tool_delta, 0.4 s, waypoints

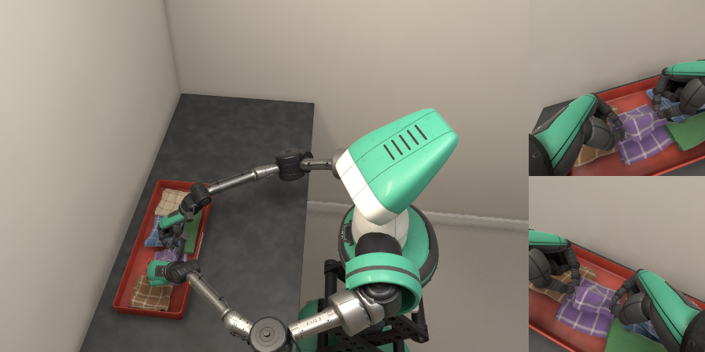R -320 1305 881, -4 93 -36, -100 -2 6, 0, tips 16 41 123, 17 56 124, 7 45 63, -10 43 56, -22 41 51. L -325 1304 785, 1 90 44, 100 1 -5, 0, tips 16 -39 123, 17 -54 125, 7 -45 63, -10 -43 56, -22 -42 51. Base. Camera 2229, 0 74 68, 100 0 0

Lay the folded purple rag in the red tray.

R494474514511500502500t500510496i501490496m500500500r500500500l500500501 L493529514491500494500t501490496i501510496m500500500r500500500l500500500 B500500500
